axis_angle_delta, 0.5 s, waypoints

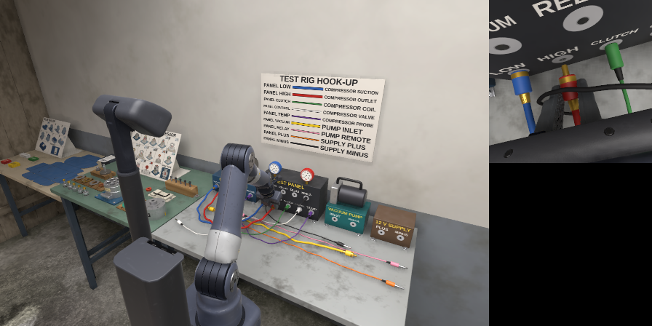R 636 92 866, 50 0 -86, 0 -100 0, 19. Base. Camera -466 -441 1643, 77 49 -41, 52 -85 -3

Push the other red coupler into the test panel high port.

position: 1.2 0.0 0.0; rotation: 0.46 -0.17 0.87 0.3; gripper: 0.0
base: 0.0 0.0 0.0
